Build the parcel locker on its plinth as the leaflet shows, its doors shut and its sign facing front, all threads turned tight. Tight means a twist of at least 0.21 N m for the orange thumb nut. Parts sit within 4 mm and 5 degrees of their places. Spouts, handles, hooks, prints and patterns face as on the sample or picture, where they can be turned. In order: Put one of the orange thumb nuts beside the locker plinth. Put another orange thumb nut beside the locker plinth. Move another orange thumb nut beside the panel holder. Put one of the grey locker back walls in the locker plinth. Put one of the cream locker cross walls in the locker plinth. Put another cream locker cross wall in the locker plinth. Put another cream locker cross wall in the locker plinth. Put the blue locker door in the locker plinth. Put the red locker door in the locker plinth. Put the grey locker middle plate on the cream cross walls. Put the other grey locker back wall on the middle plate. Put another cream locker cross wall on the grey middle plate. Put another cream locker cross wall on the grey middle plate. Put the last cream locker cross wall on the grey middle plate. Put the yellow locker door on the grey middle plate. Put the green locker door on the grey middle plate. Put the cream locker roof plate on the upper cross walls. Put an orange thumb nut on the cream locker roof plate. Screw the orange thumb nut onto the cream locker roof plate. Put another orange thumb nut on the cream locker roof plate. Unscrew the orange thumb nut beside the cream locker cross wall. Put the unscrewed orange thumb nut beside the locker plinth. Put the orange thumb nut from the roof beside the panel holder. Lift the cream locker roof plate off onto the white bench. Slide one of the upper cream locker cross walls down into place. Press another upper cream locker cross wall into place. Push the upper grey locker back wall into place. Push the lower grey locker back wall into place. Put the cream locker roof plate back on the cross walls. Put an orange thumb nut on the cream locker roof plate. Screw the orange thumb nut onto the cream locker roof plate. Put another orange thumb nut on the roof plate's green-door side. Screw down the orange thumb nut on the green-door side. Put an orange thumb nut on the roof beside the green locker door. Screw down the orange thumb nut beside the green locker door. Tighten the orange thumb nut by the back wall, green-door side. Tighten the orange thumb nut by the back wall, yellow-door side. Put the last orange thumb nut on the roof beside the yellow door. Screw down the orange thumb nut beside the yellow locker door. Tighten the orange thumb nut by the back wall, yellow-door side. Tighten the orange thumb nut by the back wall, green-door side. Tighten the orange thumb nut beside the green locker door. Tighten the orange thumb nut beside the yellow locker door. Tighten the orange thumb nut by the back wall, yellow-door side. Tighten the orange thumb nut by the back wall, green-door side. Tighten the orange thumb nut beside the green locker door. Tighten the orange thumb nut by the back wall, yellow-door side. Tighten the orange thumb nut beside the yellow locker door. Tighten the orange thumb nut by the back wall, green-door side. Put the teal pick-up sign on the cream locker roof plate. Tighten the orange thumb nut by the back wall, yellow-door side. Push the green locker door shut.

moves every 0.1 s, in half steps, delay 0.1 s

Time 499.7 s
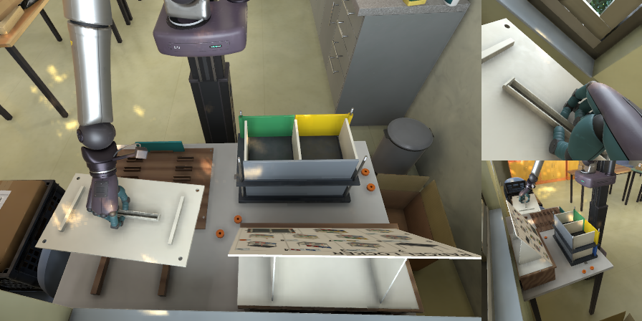C556 R415671331499600500495500400006t519532607i518560609m506545562r490543556l478542551e437540394

R567448589
R575454585
R583460579t500520487i505477483
R589466575
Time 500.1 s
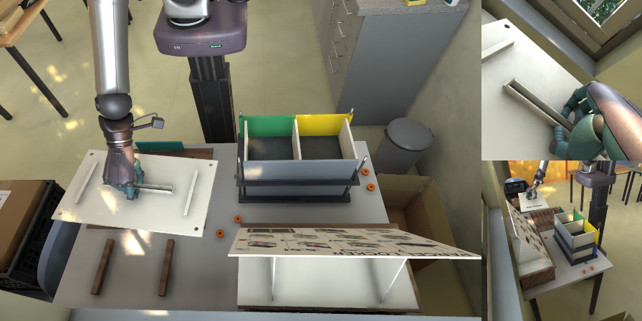C556 R427663345499600500495500400006t519532607i518560609m506545562r490543556l478542551e450530400

R597472567e588468533
R601478561e592474533
R607484553e594482533
R607488547500498500500e594486533
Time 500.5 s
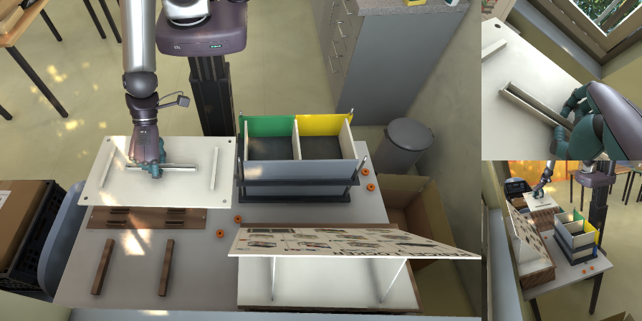C556 R443659356499600500495500400006t517532607i519560609m506545562r490543556l478542551e465525406

R611492546e596492537
R611494544e597494541
R611494542e597498549
R611494541e593498555
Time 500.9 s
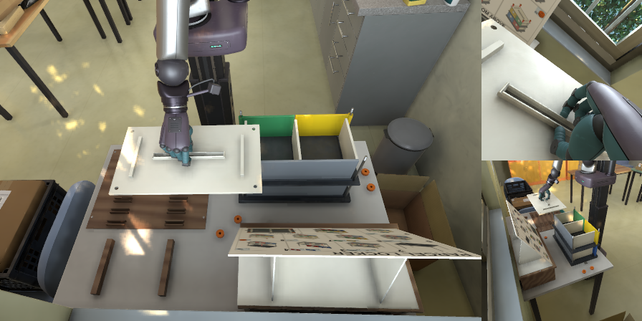C556 R462658363499600500496500400006t517532607i519560609m506545562r490543556l478542551e482523412

R611494540e593500563
R611494541e591502571
R611494542e591506579
R611494541e589510587
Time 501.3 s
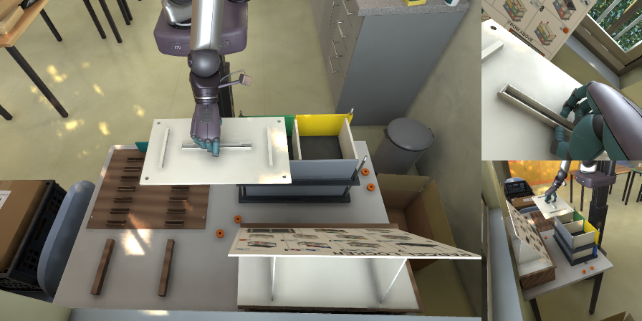C556 R481658369499600500496500400006t517532607i519560609m506545562r490543556l478542551e498524424

R611494540e585514593
R611494540e581516599
R609494539e577522605
R607496541e571528609
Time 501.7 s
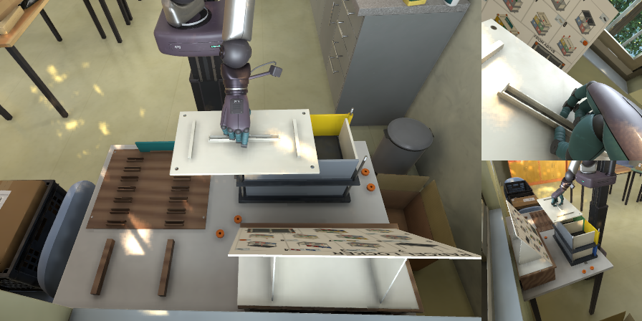C556 R500657376499600500496500400006t517532607i519560609m506545562r490543556l478542551e512526440

R605496539500498498500e565536611
R602498537
R596498535
R590502533
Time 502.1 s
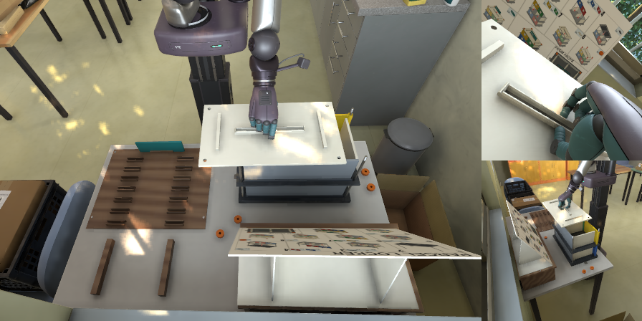C556 R518658382500600500497500400006t517532607i519560609m506545562r490543556l478542551e523532458

R584504531
R576510527
R560516523
R542524517
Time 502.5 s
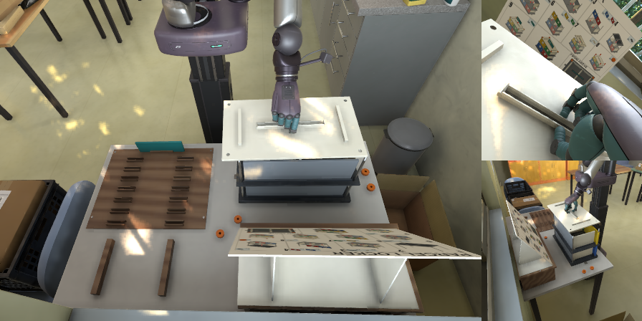C556 R532659387500600500497500400006t517532607i519560609m506545562r490543556l478542551e529541472

R522518508
R510508504
hold
R498496502
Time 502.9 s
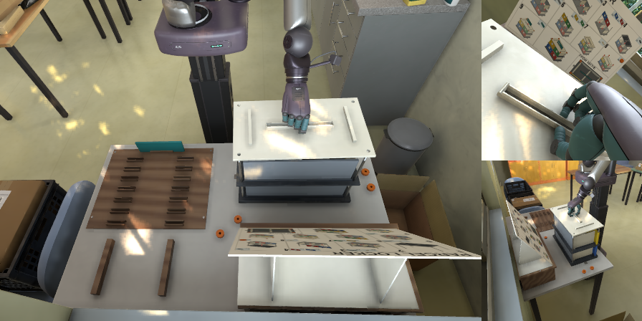C556 R537663389500600500497500400006t517532607i519560610m506545562r490543556l478542551e531544474

hold
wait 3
R494496500
hold
hold
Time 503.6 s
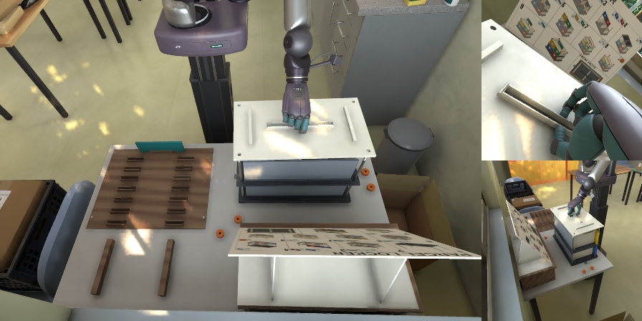C556 R537663389500600500497500400006t517532607i519560610m506545562r490543556l478542551e531544474

R498496500
R498496500
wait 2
R498500502496504498500
R500504502494506496500
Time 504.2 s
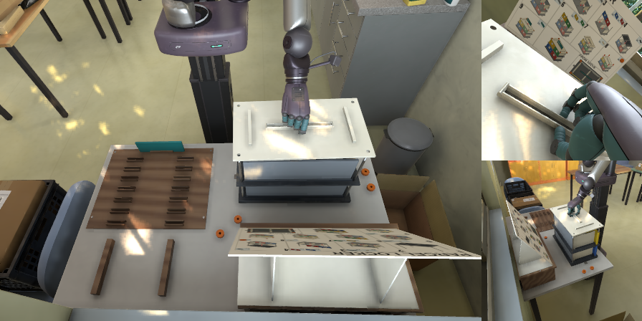C556 R537663388500600500497500400006t517532607i519560610m506545562r490543556l478542551e531544474

R500508502492506496500
R498510502
R498512502
R498514502
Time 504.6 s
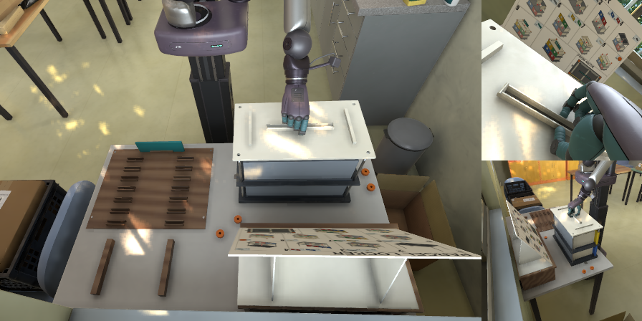C556 R537665388502600496494496400006t517532607i519560610m506545562r490543556l478542551e533548476

R498516500
R498514500
R498510500
hold
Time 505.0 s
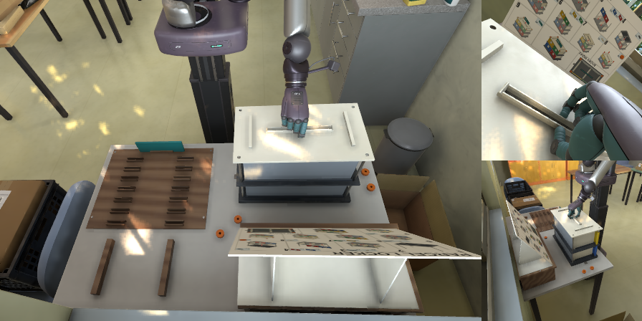C556 R537668388502600496494496400006t517532607i519560610m506545562r490543556l478542551e534550475

hold
hold
R496506502
R496516502
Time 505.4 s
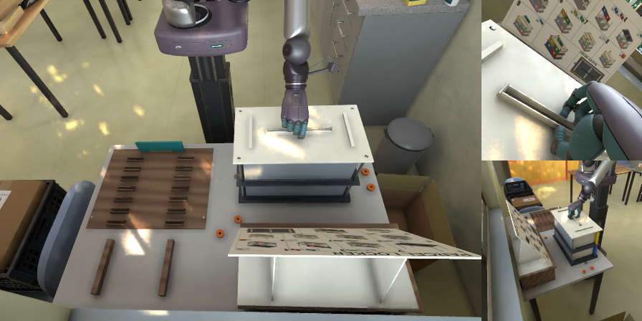C556 R537668388502600496494496400006t517532607i519560610m506545562r490543556l478542551e534551475

R498524502i505477481
R498520502
R498512502
hold
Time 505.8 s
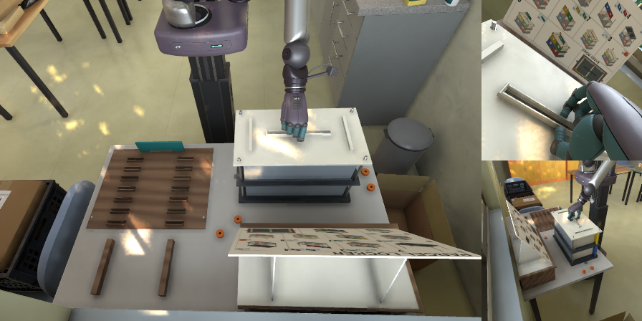C556 R537673388502600496494496400006t517532607i518560609m506545562r490543556l478542551e536554474

hold
R498500500t502515491i504481487
Rt500505497i501493496
Rt500499500i500501500
Rt500496500i500503500
Rt500494500i500505500
